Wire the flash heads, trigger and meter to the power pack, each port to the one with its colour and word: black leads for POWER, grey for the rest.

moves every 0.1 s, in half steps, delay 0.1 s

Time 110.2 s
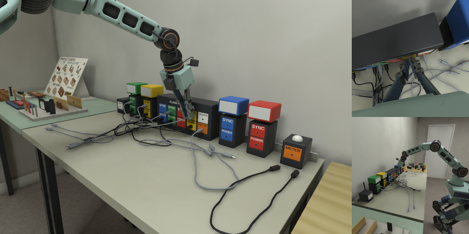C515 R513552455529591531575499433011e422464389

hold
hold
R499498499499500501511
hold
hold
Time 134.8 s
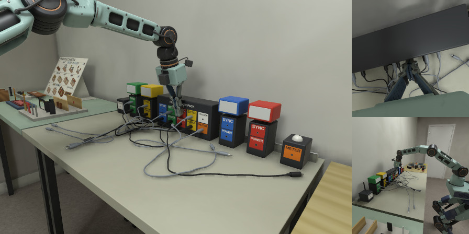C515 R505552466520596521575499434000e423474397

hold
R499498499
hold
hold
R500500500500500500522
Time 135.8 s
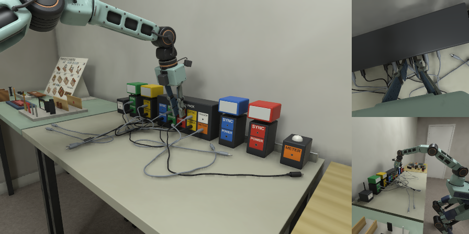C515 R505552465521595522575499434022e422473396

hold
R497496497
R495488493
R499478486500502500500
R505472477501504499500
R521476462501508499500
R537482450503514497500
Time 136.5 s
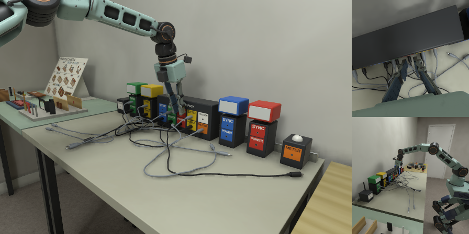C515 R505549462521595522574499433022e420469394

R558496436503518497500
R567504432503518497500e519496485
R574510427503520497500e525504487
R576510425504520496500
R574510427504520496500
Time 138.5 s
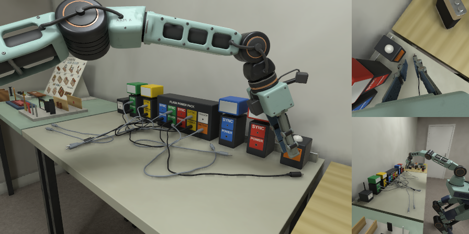C515 R577556388548588505511499401022e457489371

hold
R503502500
hold
hold
R500508500500502500500
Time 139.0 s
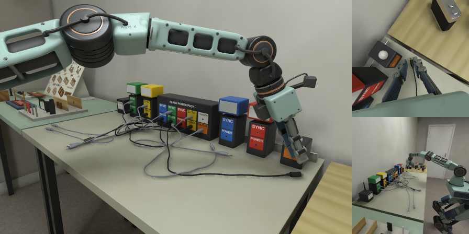C515 R580558385549587504509499400022e459491370

R499516499
R497532500500502500500
R497538500500502500500
R497540500
R499534499
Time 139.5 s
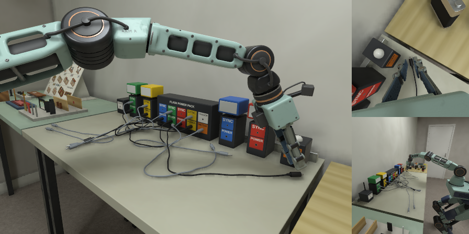C515 R579563385549587503507499400022e459493371

R500522500
R500514500
hold
hold
hold
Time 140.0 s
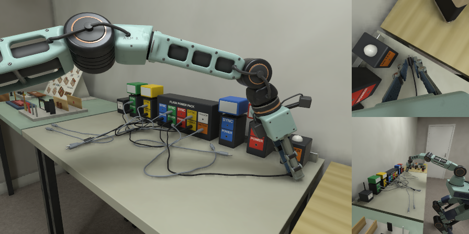C515 R579569385549587503507499400022e459494372

hold
R500500500500502500478
hold
R500500500500500500500
hold
hold
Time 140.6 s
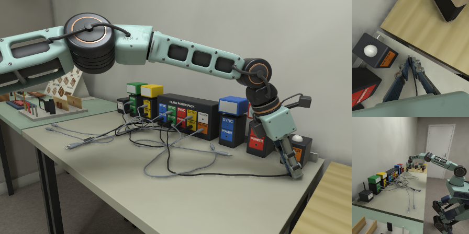C515 R579569385549587502506499400013e459494372

hold
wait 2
R500498500
R500492500
R499484501500498500500
R496474502500492500500
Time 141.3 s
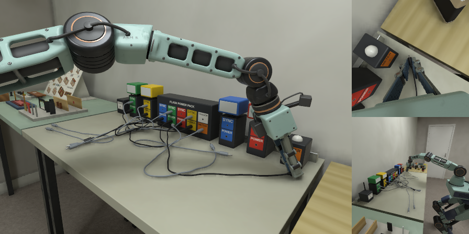C515 R579568385549587503506499400013e459494372

R492466506500486500500
R485464513500478500500
R476470521500472500500e483460498
R467480527500466500500e480458498
R461490535500464500500
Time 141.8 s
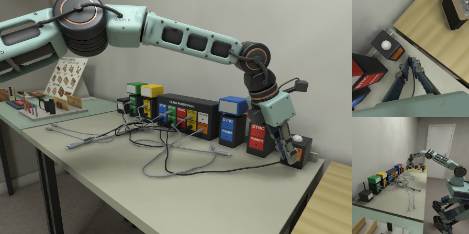C515 R575560389548587512525499403013e456486370

R458496537500464500500
R457500539501462501500
R457500539501462501500
R456500536500464500500
R461502537500466500500
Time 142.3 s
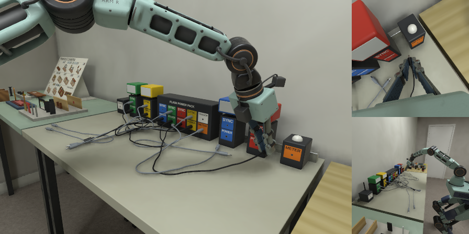C515 R564559399541587527556499417013e451475368

R466504537500468500500
R477508531500474503500
R488508525501482501500
R498510517500490500500
R503508511
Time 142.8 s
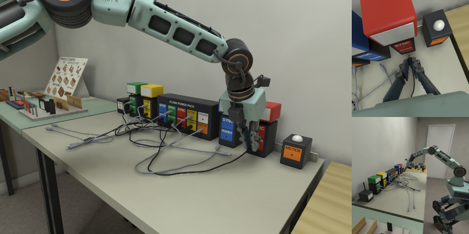C515 R557561407533587536574500433013e452474365

hold
hold
hold
hold
R505500507501500499500
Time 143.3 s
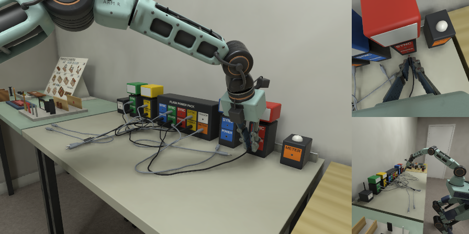C515 R558562408533587536575499433013e452475366

R511500512
R512500514
R509502511
R509500511
R509498511
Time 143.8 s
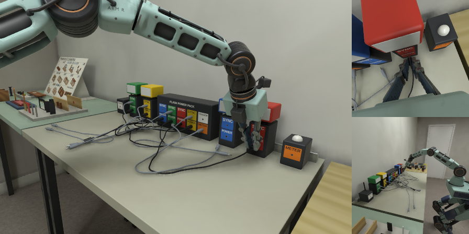C515 R560562411534587536575499433013e454478366

R509498514
R512498516
R514498521
R515498522
R515498522
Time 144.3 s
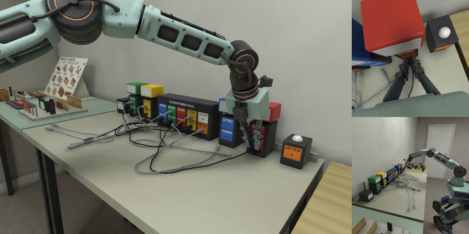C515 R561562412532588535575499433013e455481367

R511498515
R506500511
R503500506
R501500501
R499500499
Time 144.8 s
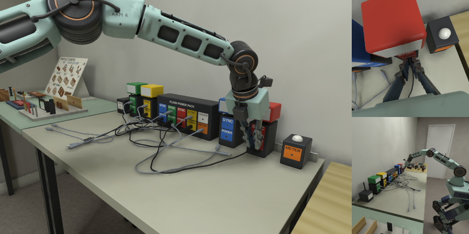C515 R561562413533587536575499433013e455481367

hold
R499500499
hold
hold
R499500499500500500510
R499500499500500500509
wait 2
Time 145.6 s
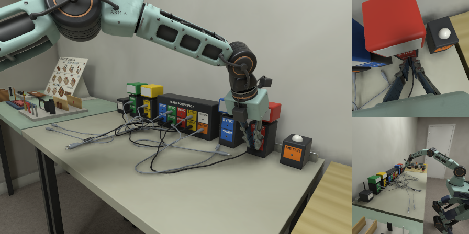C515 R561562412534587537574499433013e454480367

hold
hold
R499498499
R497494494
R490486493500498500500
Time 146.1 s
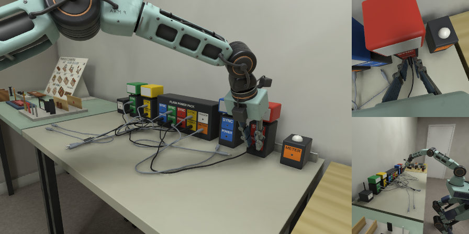C515 R561561412534587537575499433022e454479367

R483476492499496501500
R473470497497492503500
R462470509494484503500
R450476522493476505500
R441480535492472506500e482486516
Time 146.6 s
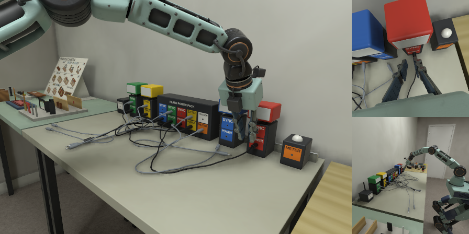C515 R554555412529588537580499440022e451473366

R435484541490470508500
R433488544489468506500
R433488544489466506500
R431486546489466506500
R433488544489468503500
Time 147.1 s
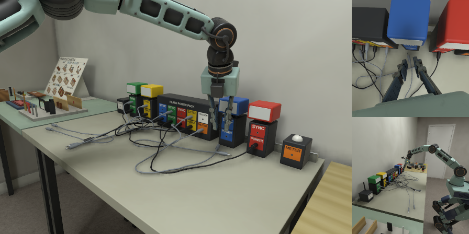C515 R536551424513593535594499467022e446470370

R431488546489468503500
R430488545487468502500
R433488544487468502500
R429486546487466502500
R430488545487466502500
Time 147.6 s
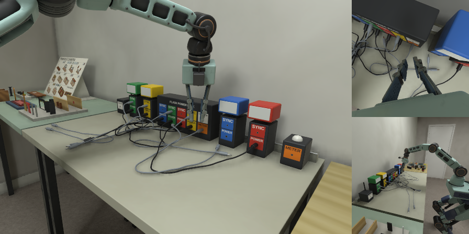C515 R518547436502596527600499496022e440468376

R435488541489470501500
R441490538490474499500
R453492531493480499500
R470496518494486500500
R483498509499492501500
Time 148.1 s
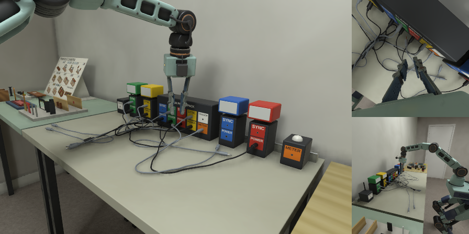C515 R503544446497598517598499520022e434467382

hold
R500498500500500500500
hold
hold
R503506497500496500493
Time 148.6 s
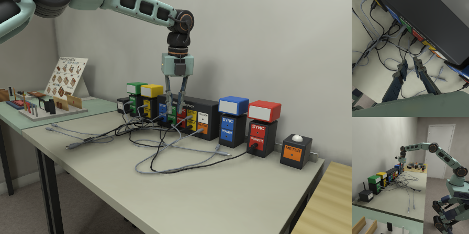C515 R501544447497599517597499523022e433467383

R505512494500490500500
R511520491501482501500
R512526489501476501500
R514532488501474501500e516518501
R511534488503476500500
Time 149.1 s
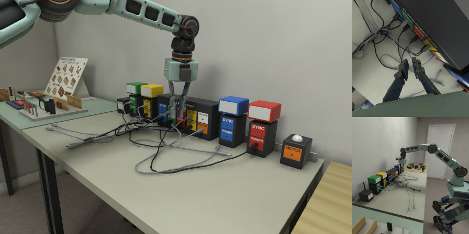C515 R504549445493598517593500537015e437470382

R510532492503486500500
R504532496500494500500
R501530499
R500526500500498500500
R500520500
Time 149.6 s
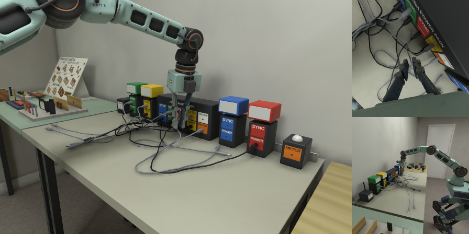C515 R505558443492598517589500546015e439473383

R500514500
hold
hold
hold
R500500500500500500485
hold
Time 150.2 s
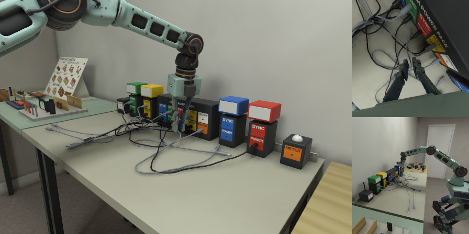C515 R505560443491598517589500546015e440474383

hold
hold
hold
hold
R500500500500500500515
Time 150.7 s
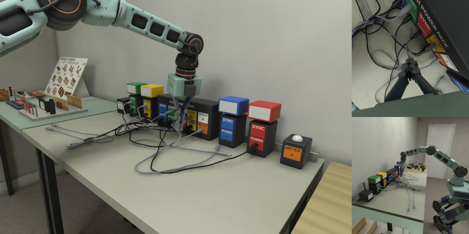C515 R505560443491598517589500546000e440474383

hold
hold
hold
hold
hold
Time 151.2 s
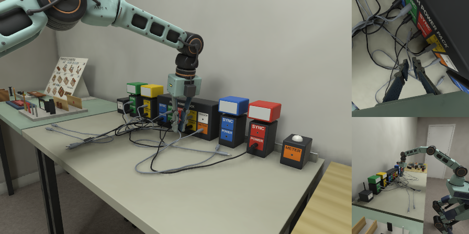C515 R505560443491598517589500546015e440474383

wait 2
R500502500
R500506500
R500510500
R500510500
R500508500
hold
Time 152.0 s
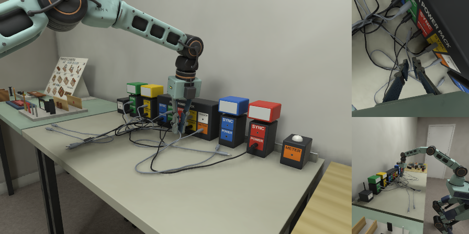C515 R505562443491598517589500546015e440475383

hold
hold
R500500500500500500485
hold
hold
hold
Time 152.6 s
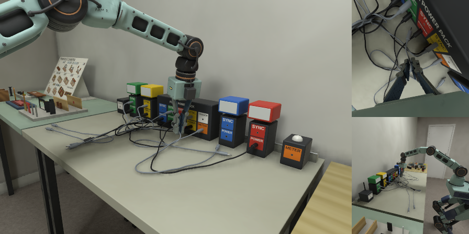C515 R505562443491598517589500546003e440475383

hold
hold
hold
hold
R500494497503500500500
R500486494506500503500
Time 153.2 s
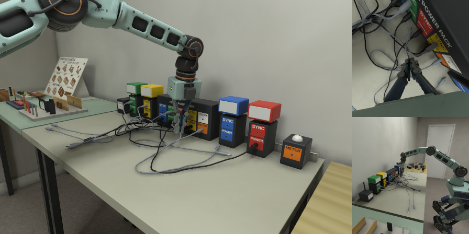C515 R505562443491598517589500546003e440475383

R502476489512498505500
R502472480515496508500
R498470466516490509500
R492474455515484511500
R486482444510480507500
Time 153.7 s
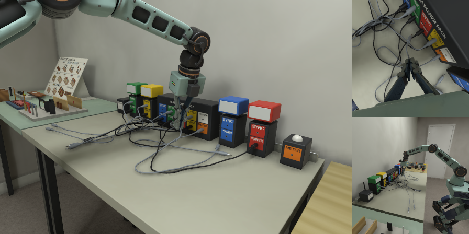C515 R505556437485595528586499551003e442469376

R479492437504476504500
R470500438500472503500
R463506442497470500500
R458512448497468497500
R454514453496468496500
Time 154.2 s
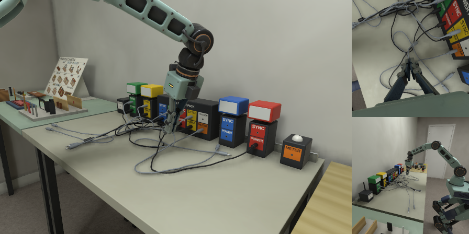C515 R497555422476594526571499570003e441461366

R455520457494470495500
R457522461491472492500e469476502
R463526472489478488500
R469530483489484485500
R477530490489490485500
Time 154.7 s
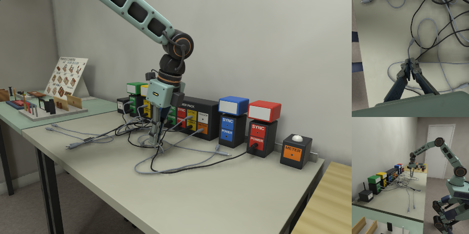C515 R486561412479597513552499586003e433454364

R484528494491494486500
R489522498494498489500
R493514499495498493500
hold
hold
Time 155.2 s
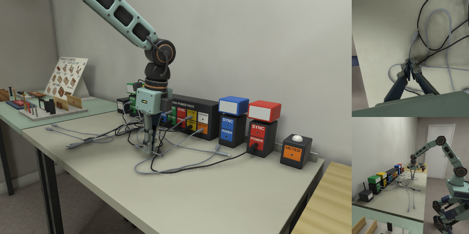C515 R482567411488599506548500588003e427451367

hold
hold
R500500500500500500519
hold
hold
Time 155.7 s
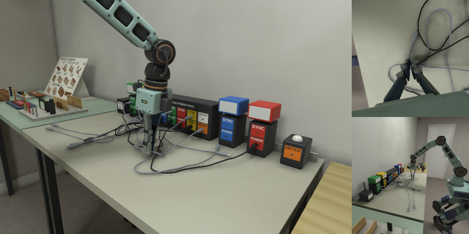C515 R482567411488599506548500588009e427451367

hold
hold
hold
R500496500
R500490500
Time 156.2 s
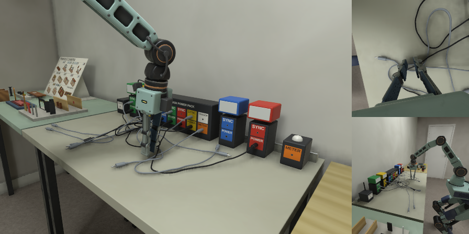C515 R482567411488599506548500588022e427451367

R500482500501502501500
R501472501501506501500
R500468506503514506500
R494470513503520508500
R488480519508526510500
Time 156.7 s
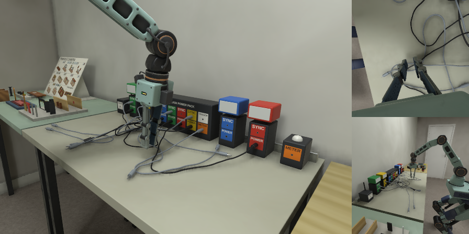C515 R482560412486599509554500584022e426450365

R480488525509532511500
R479494527511534512500
R476498529511534512500
R476498529512534511500
R477498528513534509500
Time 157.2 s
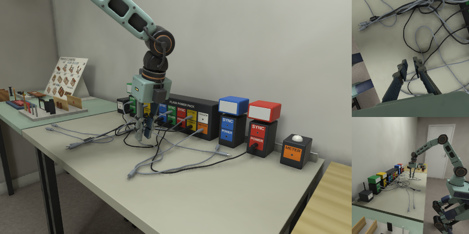C515 R477558419481596522576500565022e425448363

R479498527513532509500
R480500522512528508500
R485500516510522504500
R491502510506514503500
R495502506503508503500
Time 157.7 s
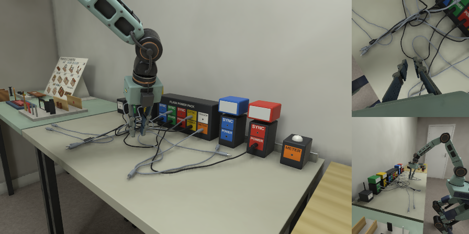C515 R472558425483591537590499543022e422445360

hold
hold
hold
R500498500500506500500
R500494497500516500500
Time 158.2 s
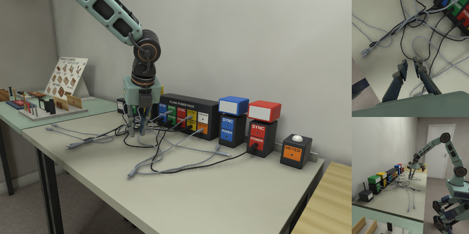C515 R471558425483591538591500540022e422445360

R501492493500532500500
R501490487500548500500
R502492483500560500500
R503494479500568500500
R503498476500572500500
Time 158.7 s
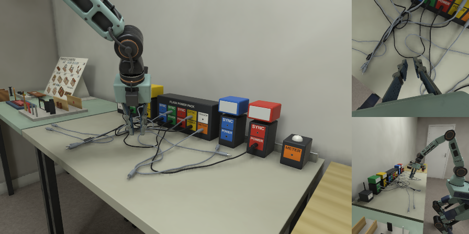C515 R472556422500591542600500501022e414440356

R503498473500572500500
R504500471500570500500
R504500471499572501500
R503500473499572501500
R503502473499570501500e449500527
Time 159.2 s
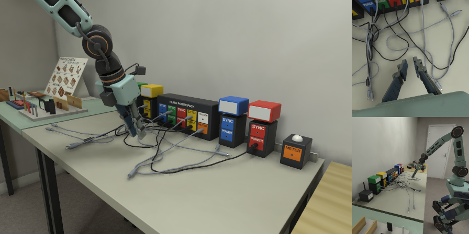C515 R472556415526591533579500438022e401435353

R503502473499570501500
R502502474499570499500
R503502473499572499500
R503500473500572500500
R503498473500572500500
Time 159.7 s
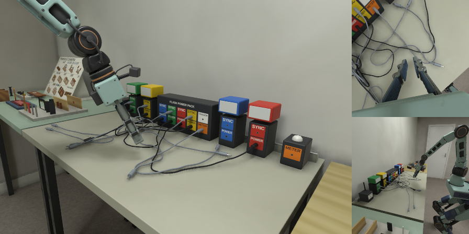C515 R473556407541591511525500403022e387437363

R503500473499572499500
R503500473499574499500
R503502473500574500500e469554582
R501502472500572500500
R501502472499572501500
